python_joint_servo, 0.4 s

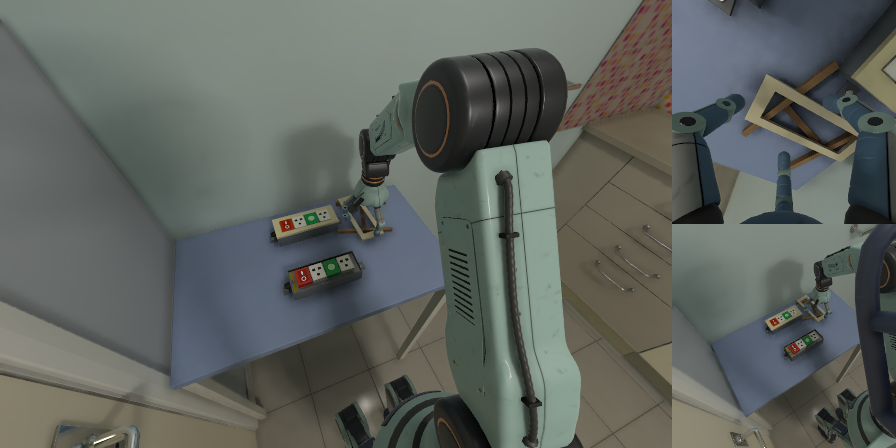R joints 14 27 97 3 47 -15, 482 -126 51, 0 0 -100, 100 -2 0, 98, tips 0 -57 146, 49 28 147, -49 29 147. Torso joints 236. Base. Camera 45 177 630, 60 -27 -76, -42 -91 0
arm.servo_j([0.249, 0.467, 1.689, 0.057, 0.822, -0.261])
arm.gripper.move(0.098)
arm.move_thumb(0.000, -0.057, 0.146)
arm.move_index(0.049, 0.028, 0.147)
arm.move_middle(-0.049, 0.029, 0.147)
torso.move(0.236)
base.move(0.000, 0.000, 0.000)

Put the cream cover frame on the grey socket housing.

arm.servo_j([0.245, 0.503, 1.699, 0.046, 0.778, -0.241])
arm.move_thumb(0.000, -0.057, 0.147)
arm.move_middle(-0.050, 0.029, 0.147)
